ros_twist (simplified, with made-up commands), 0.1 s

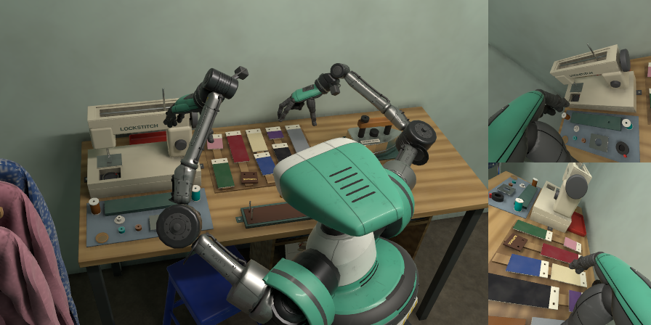R 519 -454 926, -2 17 -98, 83 55 8, 96, tips 15 -12 123, 23 106 124, 6 106 125, -10 40 66, -21 39 60. L 549 26 1156, 0 0 -100, -100 0 0, 96, tips 15 12 123, 21 -106 124, 4 -106 125, -13 -107 122, -28 -104 102. Base. Camera -183 771 1986, 45 -59 -67, -78 -63 4

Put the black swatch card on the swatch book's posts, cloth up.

right_twist: {linear: {x: 0.053, y: 0.049, z: -0.067}, angular: {x: -0.12, y: -0.06, z: 0.33}}
right_gripper: {position: 0.096}
right_thumb: {thumb_x: 0.000, thumb_y: 0.000, thumb_z: 0.000}
right_index: {index_x: 0.000, index_y: 0.000, index_z: 0.000}
right_middle: {middle_x: 0.000, middle_y: 0.000, middle_z: 0.000}
right_ring: {ring_x: 0.000, ring_y: 0.000, ring_z: 0.000}
right_little: {little_x: 0.000, little_y: 0.000, little_z: 0.000}
left_twist: {linear: {x: 0.000, y: 0.000, z: 0.000}, angular: {x: 0.00, y: 0.00, z: 0.00}}
left_gripper: {position: 0.096}
left_thumb: {thumb_x: 0.000, thumb_y: 0.000, thumb_z: 0.000}
left_index: {index_x: 0.000, index_y: 0.000, index_z: 0.000}
left_middle: {middle_x: 0.000, middle_y: 0.000, middle_z: 0.000}
left_ring: {ring_x: 0.000, ring_y: 0.000, ring_z: 0.000}
left_little: {little_x: 0.000, little_y: 0.000, little_z: 0.000}
cmd_vel: {linear: {x: 0.000, y: 0.000}, angular: {z: 0.00}}
